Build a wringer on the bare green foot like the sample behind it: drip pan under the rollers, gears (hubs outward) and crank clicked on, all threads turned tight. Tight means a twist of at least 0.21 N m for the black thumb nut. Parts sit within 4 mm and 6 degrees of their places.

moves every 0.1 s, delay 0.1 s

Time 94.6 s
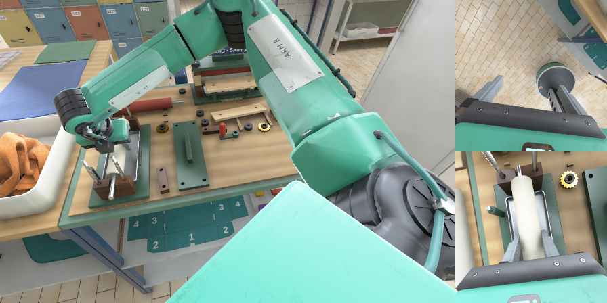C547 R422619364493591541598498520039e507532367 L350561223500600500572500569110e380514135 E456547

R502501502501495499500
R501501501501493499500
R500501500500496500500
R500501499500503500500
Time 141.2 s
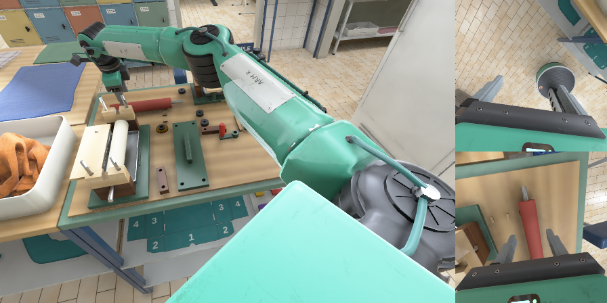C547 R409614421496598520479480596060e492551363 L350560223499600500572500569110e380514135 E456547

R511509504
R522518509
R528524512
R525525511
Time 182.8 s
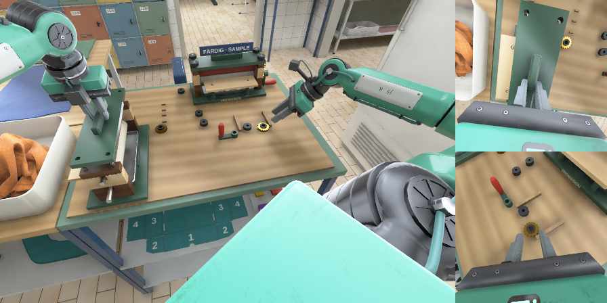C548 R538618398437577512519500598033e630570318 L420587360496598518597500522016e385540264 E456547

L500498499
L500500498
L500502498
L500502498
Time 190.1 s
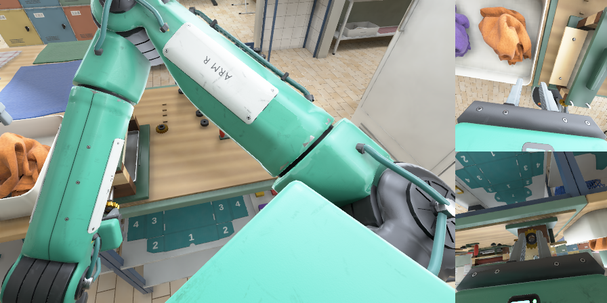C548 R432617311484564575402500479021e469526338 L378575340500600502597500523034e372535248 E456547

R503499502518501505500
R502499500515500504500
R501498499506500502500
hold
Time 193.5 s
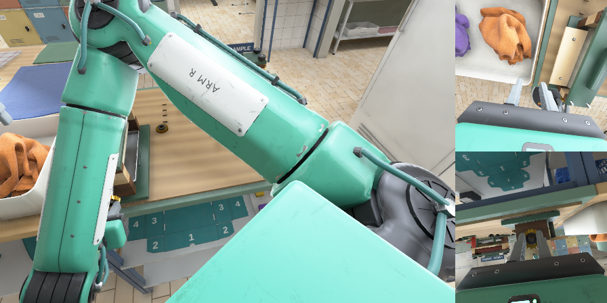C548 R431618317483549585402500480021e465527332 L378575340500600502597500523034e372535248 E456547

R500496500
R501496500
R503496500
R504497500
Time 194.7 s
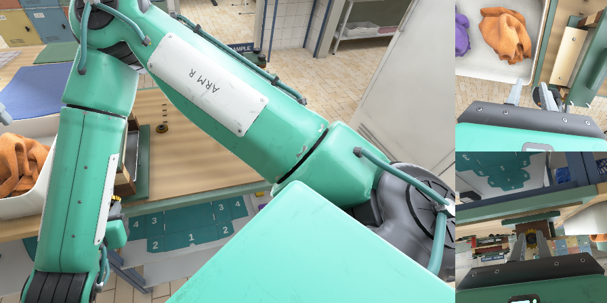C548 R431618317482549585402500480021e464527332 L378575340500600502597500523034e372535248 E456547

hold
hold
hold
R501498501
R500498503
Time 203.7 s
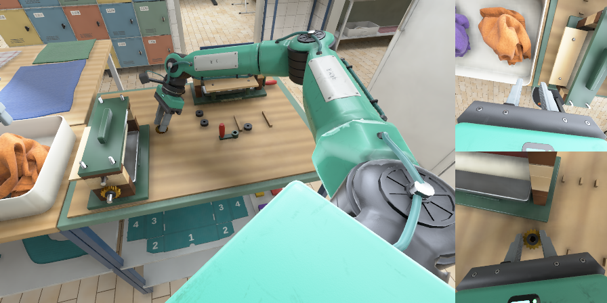C548 R441628396458586472444500583035e548558376 L378575340499600502597500523034e372535247 E456547

R499500499
R499500499500500500465
hold
hold
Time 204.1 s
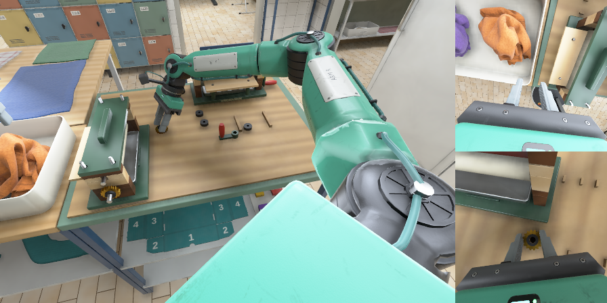C548 R441628396458586472444500583025e547558376 L378575340499600502597500523034e371535247 E456547

hold
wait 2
R500482495502498498500
R500465489504496496500
R500453475508491490500
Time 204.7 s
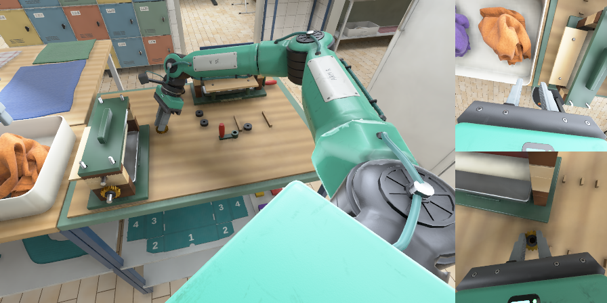C548 R441627396459587472443500582022e547557376 L378575340499600501597500523034e371535247 E456547

R501453461512486485500e482459497
R500452454516482483500
R499454454518481483500
R499455454519481483500
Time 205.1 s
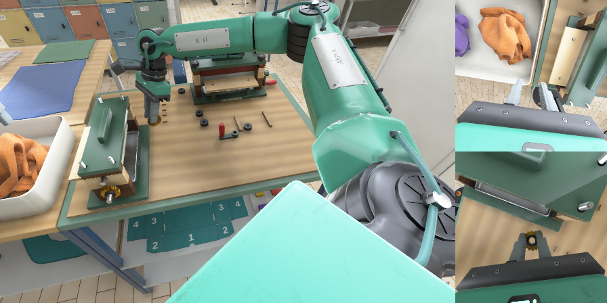C548 R441608383480596481430499571022e542541375 L378575340499600502597500523034e371535247 E456547

R498458453521481484500
R497466449524479485500
R496473444527477486500e453456476
R494480442529477488500e449457471
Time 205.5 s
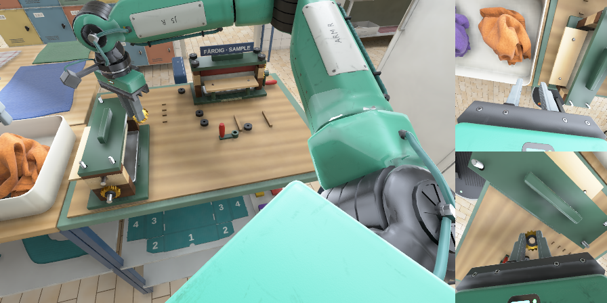C548 R440591364504600509413499549022e529524369 L378575340500600501597500523034e372535247 E456547

R493483442531477490500e445460465
R491485441532476492500e442463458
R491489441532476495500e441467452
R490503444530478498500
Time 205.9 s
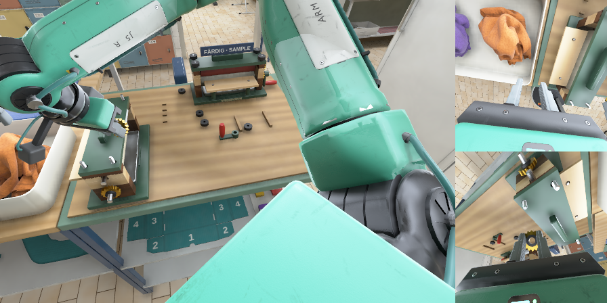C548 R437584341508585553401499516022e508506355 L378575340500600501597500523034e372535248 E456547

R491520450526480500500
R492540462519485501500
R494551474514489502500
R496547487509493502500
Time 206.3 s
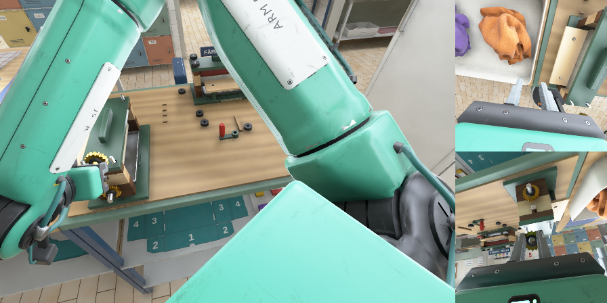C547 R432592321490559580401500487022e482503336 L378575340500600502597500523034e372536248 E456547

R497536495506495501500
R499519500503497501500
R501507500
hold
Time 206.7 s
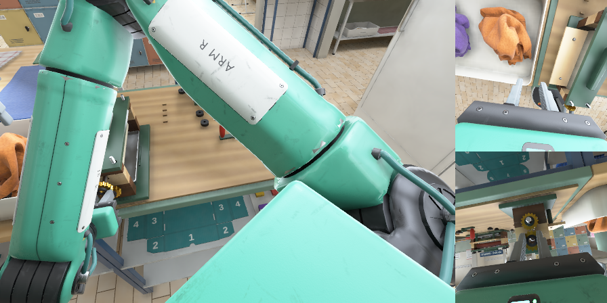C548 R431607317482550585402500479022e469513328 L378576340500600502597500523034e372535248 E456547

hold
hold
hold
R502499501
hold
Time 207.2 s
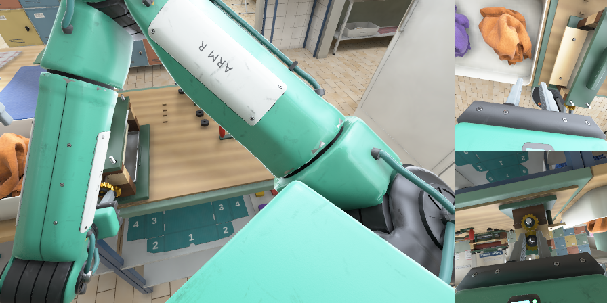C548 R431608317482550585402500479022e469513329 L378575340500600502597500523034e372535248 E456547

R502499501
hold
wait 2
R501499500
R500500502
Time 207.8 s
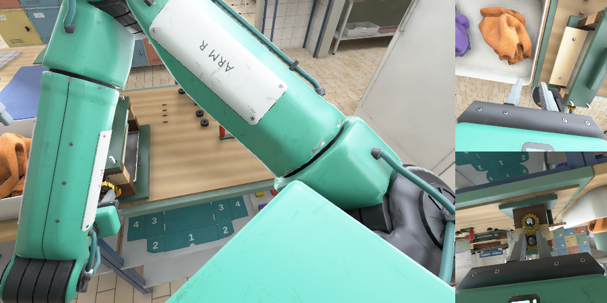C548 R431608318482550585402500479022e469513329 L378575340500600502597500523034e372535248 E456547

R500500504
R500500505
R499499505501500501500
R499499505
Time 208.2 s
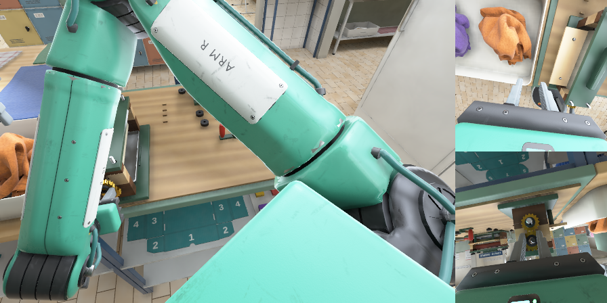C548 R430608320482550585402500479022e469513330 L378575340500600502597500523034e372535248 E456547

R500499505
R500499505
R500499505
R500499505
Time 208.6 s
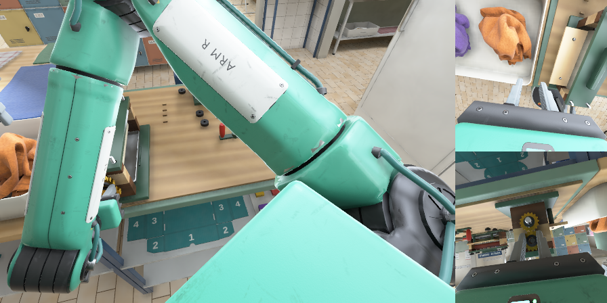C548 R430608322481549585402499479022e470513331 L378575340500600502597500523034e372535248 E456547

R500498504
hold
R501499500
hold
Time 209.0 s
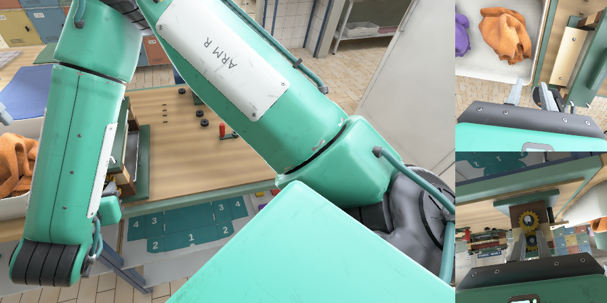C548 R429608324482549585402499479022e471513331 L378575340500600502597500523034e372535248 E456547

hold
R501499500
R500499502
R500499504
R500499505
R500499507
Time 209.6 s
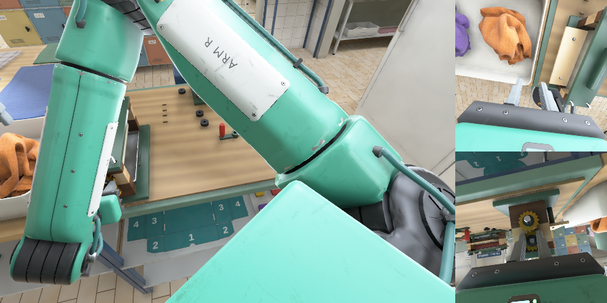C548 R429608324481550585402499479022e471513332 L378575340500600502597500523034e372535248 E456547

R499499509
R498499511
R498499513
R498499515
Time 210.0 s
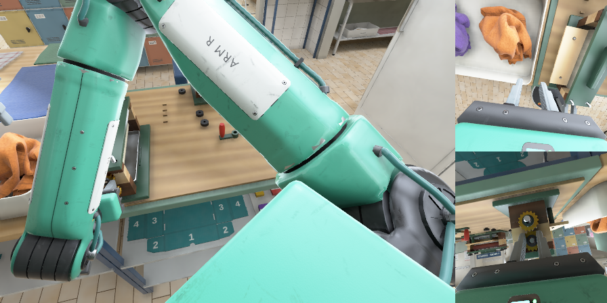C547 R429608325481550584402500479022e472513334 L378575341500600502597500523034e372536249 E456547

R498499516
R497499519
R497499521
R501500502501500501500
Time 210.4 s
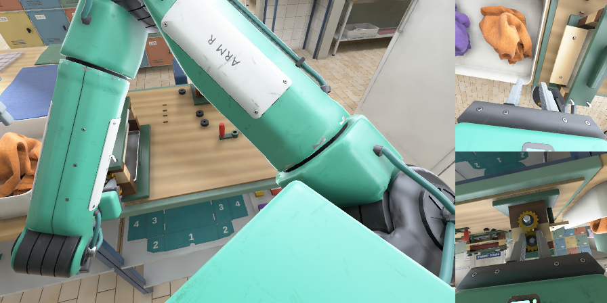C547 R429608326482551584402500479022e472513335 L377575341500600502597500523034e372536250 E456547

hold
hold
hold
hold
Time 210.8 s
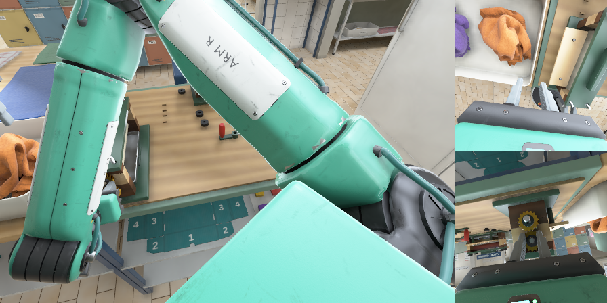C548 R429608324481550584402499479022e472513333 L378576341500600502597500523034e372536249 E456547

hold
R502499499501501500500
R503499495
R504499492
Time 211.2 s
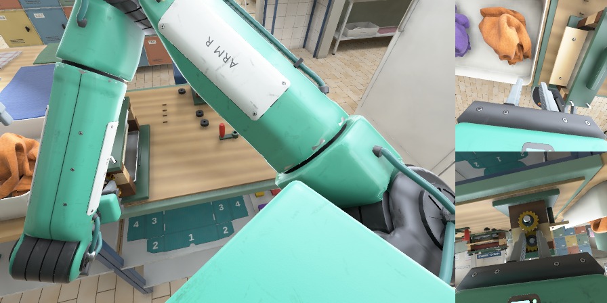C548 R429608324482550585402500479022e472513332 L378576340500600502597500523034e372536248 E456547

R504499491
hold
hold
R500499500
R500499503
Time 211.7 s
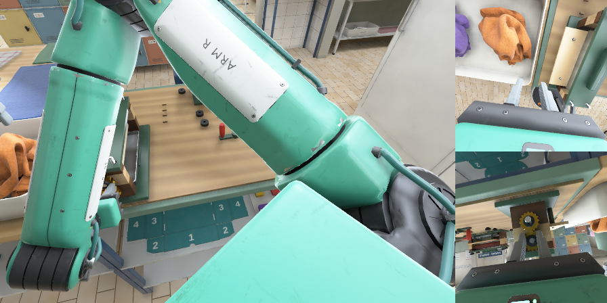C548 R430608322482550585402500479022e470513331 L378576340500600502597500523034e372535248 E456547

R499499504
R500499503
hold
hold
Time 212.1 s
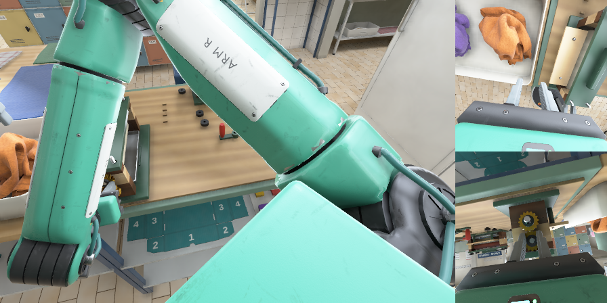C548 R429608324482550585402500480022e471513332 L378575340500600502597500523034e372535248 E456547

R501499500500500500513
hold
hold
hold
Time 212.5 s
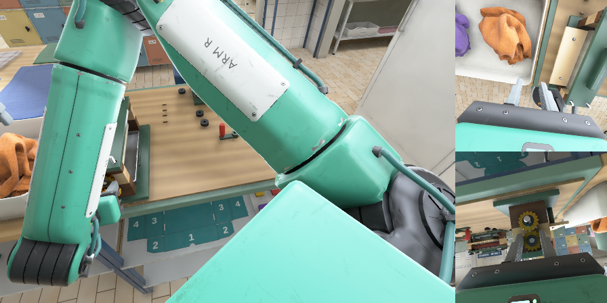C548 R429608324482550585402500480033e471513332 L378575340500600502597500523034e372535248 E456547

R502497497
R508487488499501500500
R516475481496504500500
R527464496490510499500
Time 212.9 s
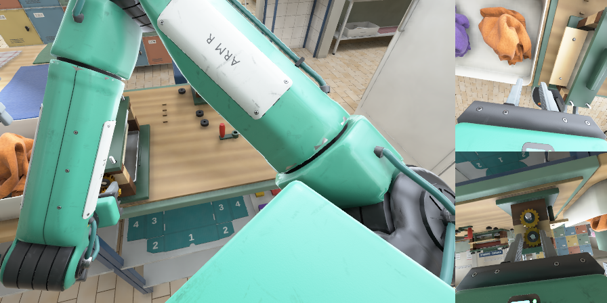C548 R431605321483551584402500481035e472512331 L378576340500600502597500523034e372535248 E456547

R537460518484516498500
R545467536479520499500
R550481541476523500509
R551499541476524502500e585512552
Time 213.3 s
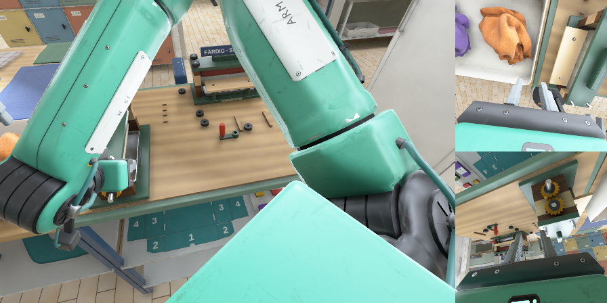C548 R446591329502570571400499504035e493503345 L378575340500600502597500523034e372535248 E456547

R550512540476525504500e585524546
R549518539476525507500e590533540
R549518539476525509500e595539531
R548518540477525511500e598543520
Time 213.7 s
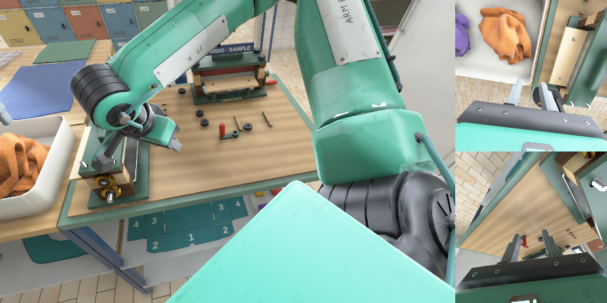C548 R467596345515591538408499539044e530511364 L378575340500600502597500523034e372535248 E456547

R547517541478525513500e599548508
R544516540480525515500e594550496
R544516541481526517500e589552485
R542516541483525519500e580550476
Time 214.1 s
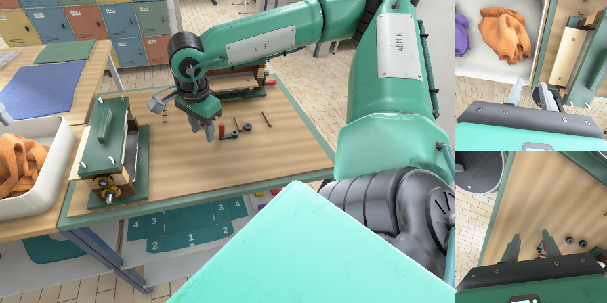C548 R486603362503600504428500569044e570531368 L378575340499600502597500523034e371535247 E456547

R542516542485525520500
R541517543487525521500
R539518542489524521500
R534518539492521520500
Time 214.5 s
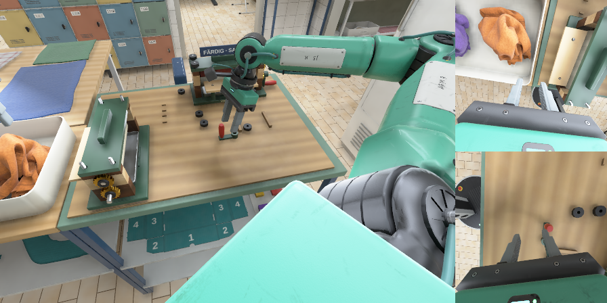C548 R503611380472595486457500590044e602551355 L377576340499600502597500523034e371536247 E456547

R527515531495517516500
R515509518498510510500
R506503506
hold
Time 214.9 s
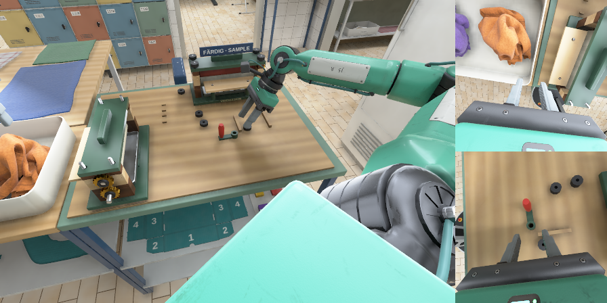C548 R512617391451586488476500597044e614561343 L377576340499600502597500523034e371536247 E456547

hold
hold
hold
R499498497
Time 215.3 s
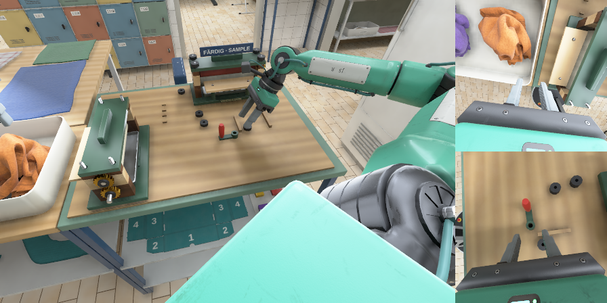C548 R513617391451586488476500597044e615561343 L377576340500600502597500523034e371536247 E456547

hold
hold
hold
R493509497
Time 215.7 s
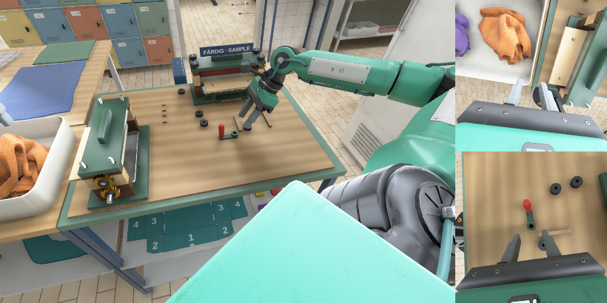C548 R512617391451587488476500597044e615561343 L377576340499600502597500523034e371536248 E456547

R487519495
R485524494
R486522495500501500500
R489520495
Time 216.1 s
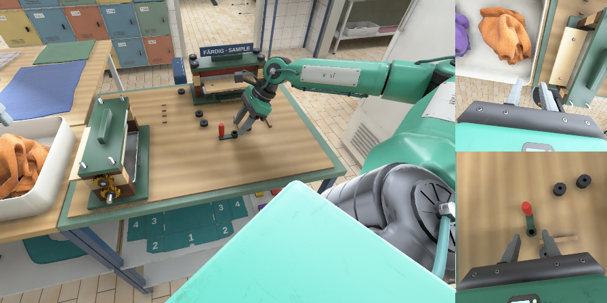C548 R507625389451587488476500597044e612559346 L377576340499600502597500523034e371536247 E456547

R491515496
R494508497
R498502498
hold
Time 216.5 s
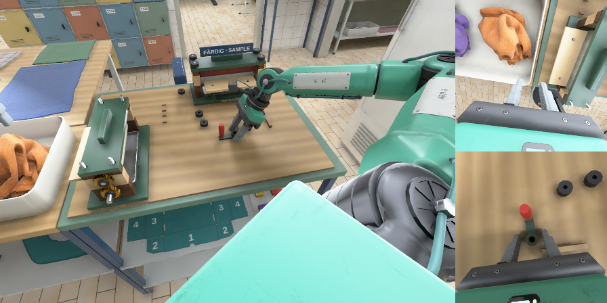C548 R504631388451587489477500597044e609558349 L377576340499600502597500523034e371536247 E456547

R500498499500500500460
R500498499500500500460
R500499499500500500460
R500499498500500500477
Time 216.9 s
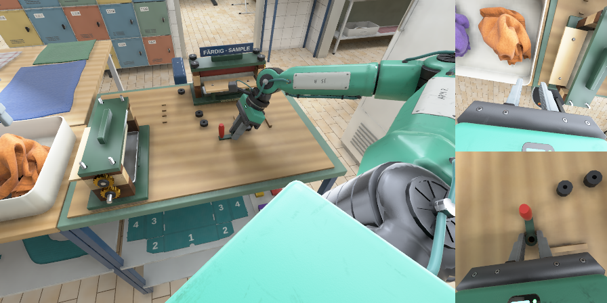C548 R504631389451587489477500597023e609558350 L377576340499600502597500523034e371536247 E456547

hold
hold
R497483494501497498500
R492469487502494494500
R481467473504487487500
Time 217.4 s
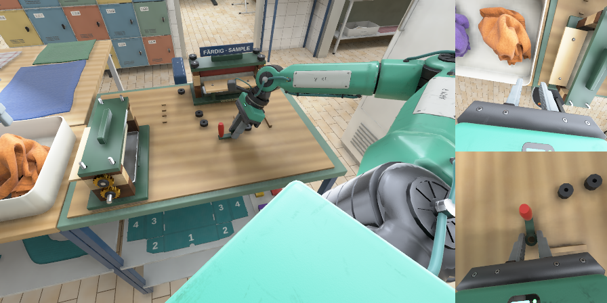C548 R503627387453588488475500597023e609558349 L377576340499600501597500523034e371536247 E456547

R471475460507480481500
R465479454510477478500
R464480454512476479500
R465480456514476480500
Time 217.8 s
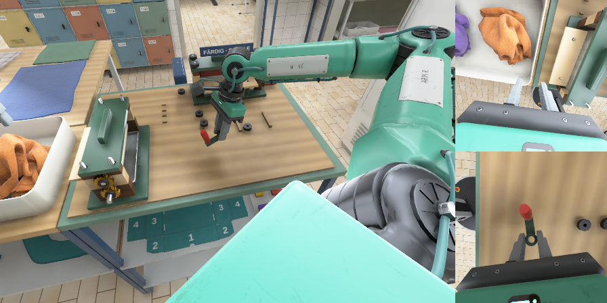C548 R492617372482598489449500586023e595550360 L377576340500600501597500523034e371536247 E456547

R465479456516476481500e419460526
R464479456518476483500e413457518
R463478457519476484500e409458509
R461478458520476486500e405460499
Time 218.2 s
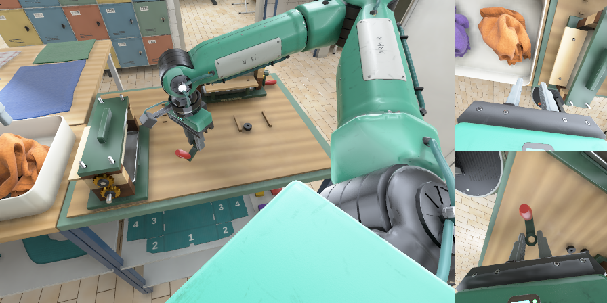C548 R477608355509599512422499563023e564534370 L378575340500600501597500523034e371536247 E456547

R461478458520476488500e404462487
R459477458522476490500e406464477
R458476458523476492500e409467466
R458480458524476494500e413472457
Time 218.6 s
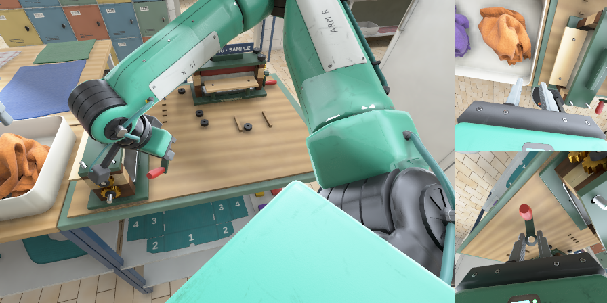C548 R460599338515588546405499532023e525517366 L378575340500600501597500523034e372535248 E456547

R457486458524476496500
R457501458523476498500
R460519461522478500500
R468537469518483501500
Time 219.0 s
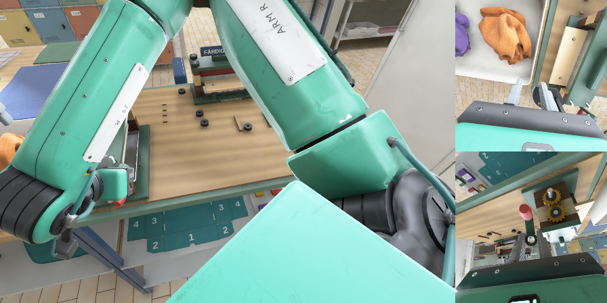C548 R442596322499566575400500499023e490509347 L378575340500600502597500523034e372535248 E456547

R475547477513487502500
R483545489508491502500
R489535498505494501500
R496519502
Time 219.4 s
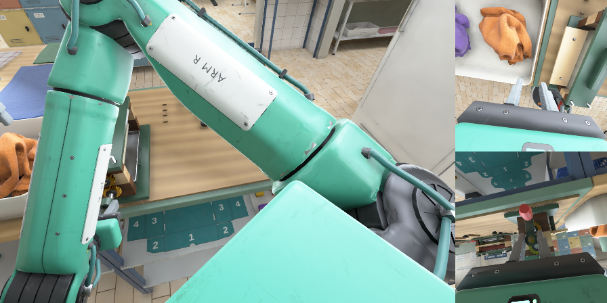C548 R432613314484551585402500481023e466520330 L378576340500600502597500523034e372535248 E456547

R500507501500498500500
hold
hold
hold
